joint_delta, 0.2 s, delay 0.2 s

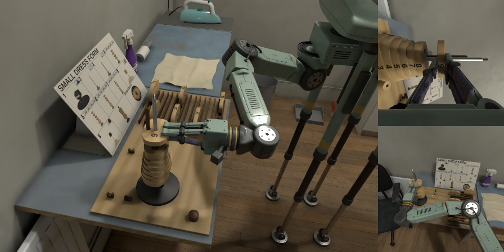R joints -22 112 -104 87 -154 104 12, 718 506 249, 100 -1 0, 0 0 100, 14. Torso joints 601. Base. Camera 643 1059 756, 3 -76 -65, -100 -8 4

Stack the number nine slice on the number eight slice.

R496499479504505499521515 B500500500
